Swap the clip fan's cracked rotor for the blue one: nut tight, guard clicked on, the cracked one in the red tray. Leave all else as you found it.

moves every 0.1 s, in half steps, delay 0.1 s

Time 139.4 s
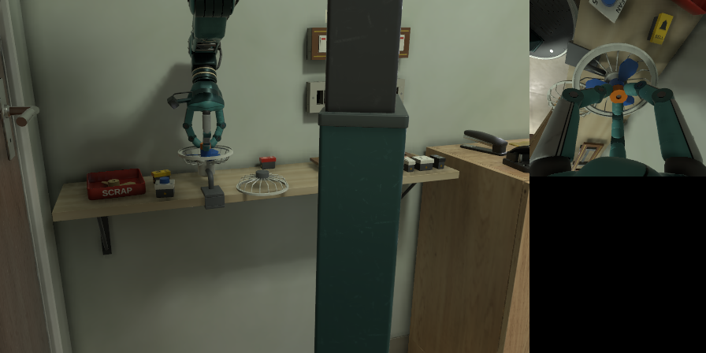C517 R461565540496599512492488599020t500483652i517510651m485509652e474480491

R497500503502618501500
R497500503502618501500
R497498503502618501500
R498500506502620501500
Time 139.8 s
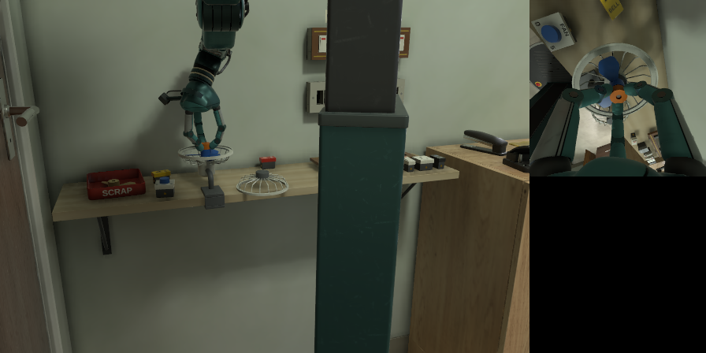C517 R460565540507599510570488571019t500483652i517510651m485509652e478487484

R498500504502620501500
R500498504503618499500
R500500504503618499500
R501500503503618499500
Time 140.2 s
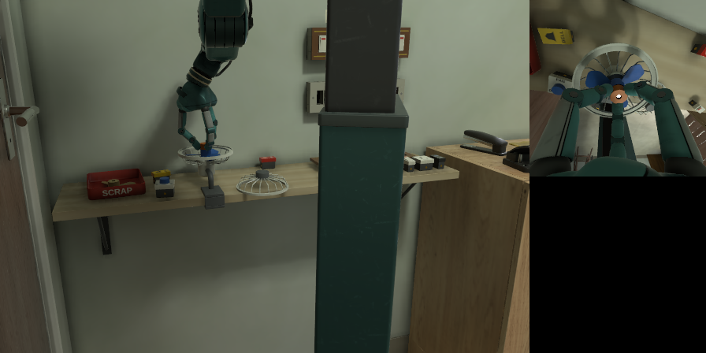C517 R460565540512599503599488503019t500483652i517510651m485509652e480494474

R501498503502610501500t500525485i470482479m532481475
R501500503502592501500t500528483i467481475m534480471
R498500504502566501500i468481476
R501500503501534498500i467481475
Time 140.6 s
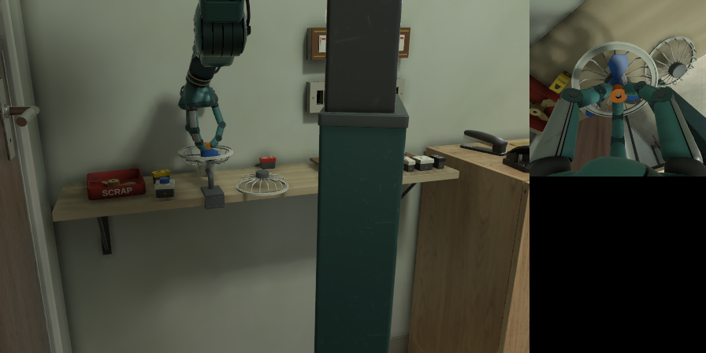C517 R460565540511599493571487431019t500482652i516509651m486508652e479497467

R504498502t500525484m533481472
hold
hold
hold
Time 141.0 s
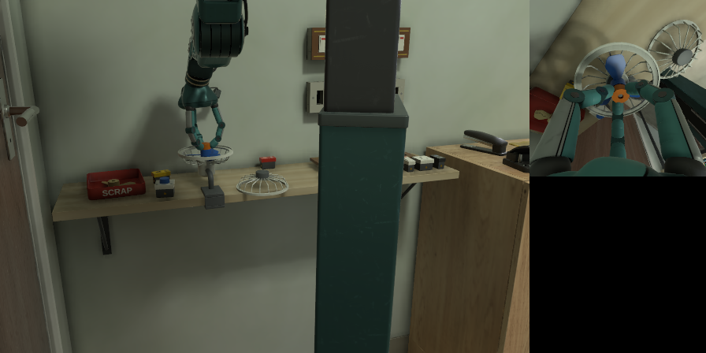C517 R459565541509599492556488418018t500485651i518511652m486508652e478497467

Rt500514492i479488488m520488487
Rt500501499i498499499m502499499
Rt500499500i501500500m499500500
Rt500499500m499500500
Rt500499500i501501500m500500499
Rt500498500i502501500m499500499
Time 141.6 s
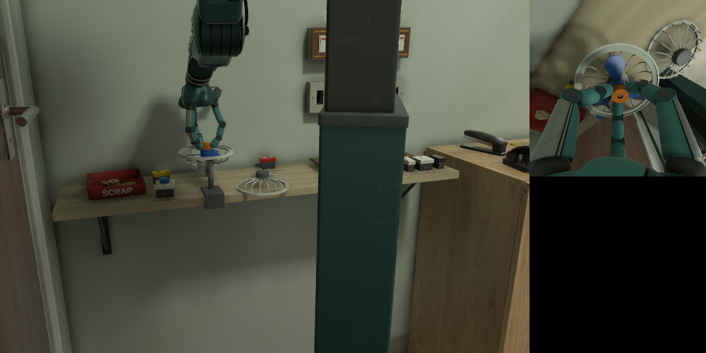C517 R460564541509599492555488417023t500483651i520511653m483510653e478497467

Rt500491500i507504500m493504499
Rt500486500i507504500m490506499
Rt500489501i504502500m491505500
Rt500495501m496503501
